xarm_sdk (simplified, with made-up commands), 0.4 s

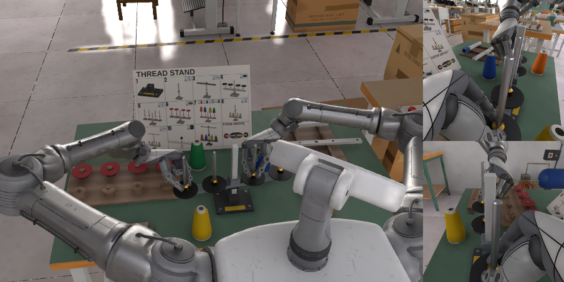R 560 -21 119, -51 16 -85, 31 95 0, 3, tips 16 35 134, 17 61 135, 7 49 67, -11 46 60. L 543 188 118, -48 -40 -78, -64 77 0, 5, tips 16 -34 134, 17 -63 135, 7 -48 69, -11 -45 62. Base. Camera -358 210 1028, 76 -9 -64, -12 -99 -1
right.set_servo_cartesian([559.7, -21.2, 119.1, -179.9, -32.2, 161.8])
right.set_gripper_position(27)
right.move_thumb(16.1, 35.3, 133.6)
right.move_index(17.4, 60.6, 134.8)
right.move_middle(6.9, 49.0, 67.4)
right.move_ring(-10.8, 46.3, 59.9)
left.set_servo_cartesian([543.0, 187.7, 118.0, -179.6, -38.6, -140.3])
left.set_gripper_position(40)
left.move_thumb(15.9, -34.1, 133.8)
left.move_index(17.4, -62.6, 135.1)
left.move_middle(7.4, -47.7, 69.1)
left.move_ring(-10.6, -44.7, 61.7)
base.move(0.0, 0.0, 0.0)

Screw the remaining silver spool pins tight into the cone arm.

right.set_servo_cartesian([563.4, -21.8, 121.0, -180.0, -31.9, 161.8])
right.set_gripper_position(0)
right.move_thumb(20.1, 68.3, 118.6)
right.move_index(23.3, 30.1, 118.2)
right.move_middle(6.8, 48.2, 68.0)
right.move_ring(-10.8, 45.5, 60.5)
left.set_servo_cartesian([543.2, 187.2, 118.4, -179.9, -38.4, -143.7])
left.set_gripper_position(0)
left.move_thumb(19.7, -67.7, 119.0)
left.move_index(23.4, -31.1, 118.4)
left.move_middle(7.3, -48.3, 68.0)
left.move_ring(-11.1, -46.4, 60.4)
base.move(-0.1, 0.0, 0.0)
